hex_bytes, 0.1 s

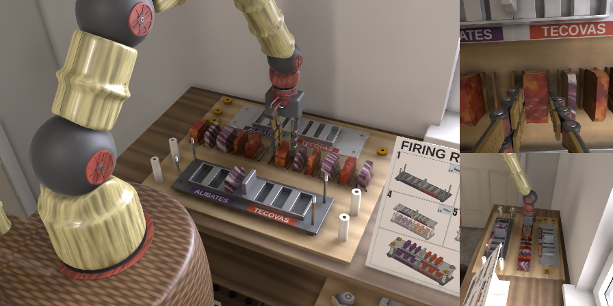R 83 894 1105, -1 100 0, 88 1 -47, 29. Base. Camera 956, -5 63 77, 100 8 0

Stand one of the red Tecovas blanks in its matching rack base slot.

7FB8097598007F9800FF3800800800
